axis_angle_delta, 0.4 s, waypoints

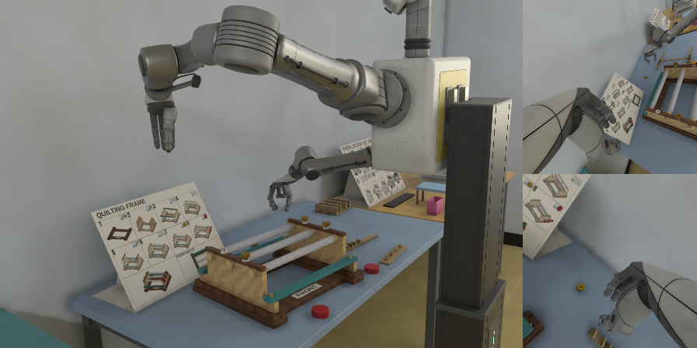R 690 -285 159, 0 0 -100, 100 7 0, 34, tips 14 26 134, 26 76 135, 6 76 135, -11 44 71. L 535 427 530, 0 0 -100, -76 65 0, 28, tips 15 -28 134, 25 -73 135, 7 -73 135, -11 -73 131. Base. Camera -428 1309 739, 59 -78 -22, -80 -60 -3

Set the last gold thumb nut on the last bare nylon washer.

right position: -0.1 0.2 0.1; rotation: -0.99 0.09 -0.13 0.2; gripper: 3.4; thumb: 0.0 0.0 0.0; ring: 0.0 0.0 0.0
left position: 0.0 0.3 0.0; rotation: -0.98 -0.22 -0.02 0.2; thumb: 0.0 0.1 0.1; index: 0.0 0.0 0.0; middle: 0.0 0.0 0.0; ring: 0.0 0.0 0.0
base: 0.7 0.8 8.1
